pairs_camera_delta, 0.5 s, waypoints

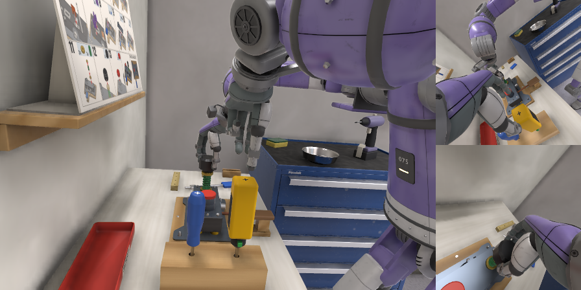R -28 46 760, -9 96 26, -54 -27 80, 47, tips 15 14 125, 24 77 125, 6 76 126, -10 40 66. L 51 15 460, -9 96 26, 6 27 -96, 66, tips 15 -6 124, 24 -87 125, 6 -87 125, -10 -40 66. Base. Camera 403, 9 -96 -26

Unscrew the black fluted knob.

R: position x=+0 y=+0 z=-1 rotation rx=+5.0 ry=-54.7 rz=-15.0 grip=-18 thumb thumb_x=+0 thumb_y=+24 thumb_z=-4 index index_x=-1 index_y=-13 index_z=-2 middle middle_x=+0 middle_y=-13 middle_z=-4 ring ring_x=+0 ring_y=+0 ring_z=-5 | L: position x=+0 y=+1 z=+0 rotation rx=+0.0 ry=+0.0 rz=-0.1 grip=+1 thumb thumb_x=+0 thumb_y=+0 thumb_z=+0 index index_x=+0 index_y=+0 index_z=+0 middle middle_x=+0 middle_y=+0 middle_z=+0 ring ring_x=+0 ring_y=+0 ring_z=+0
